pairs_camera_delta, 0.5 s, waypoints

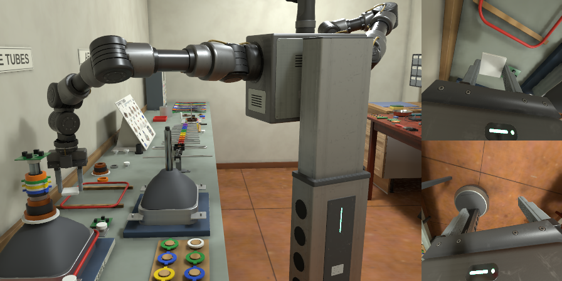R 519 -208 1730, 2 97 23, 88 -13 45, 110. L -437 147 1170, 1 97 23, 97 -6 22, 49. Base. Camera 516, -2 -97 -23

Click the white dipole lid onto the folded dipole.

R: position x=+0 y=+0 z=+1 rotation rx=+0.0 ry=+0.0 rz=+0.0 | L: position x=+53 y=-54 z=+97 rotation rx=-0.1 ry=-0.7 rz=-0.9 grip=-10 | base forward=+0 left=+0 turn_left=+0.1
